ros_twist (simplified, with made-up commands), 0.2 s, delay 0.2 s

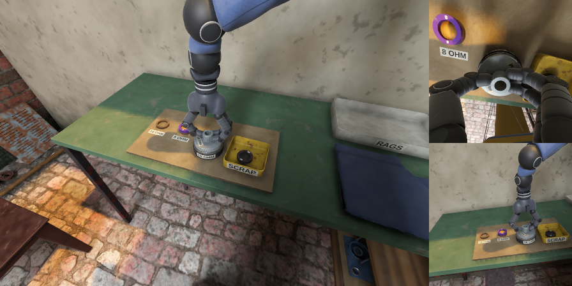R 593 14 67, -1 -1 -100, -19 -98 1, 24, tips 0 -26 158, 15 18 159, -15 23 160. Camera 137 -3 493, 71 -1 -71, -1 -100 0

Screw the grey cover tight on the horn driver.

twist: {linear: {x: 0.001, y: 0.003, z: 0.016}, angular: {x: 0.00, y: 0.00, z: 0.00}}
gripper: {position: 0.027}
thumb: {thumb_x: 0.000, thumb_y: -0.031, thumb_z: 0.010}
index: {index_x: 0.000, index_y: 0.030, index_z: 0.006}
middle: {middle_x: 0.000, middle_y: 0.030, middle_z: 0.006}
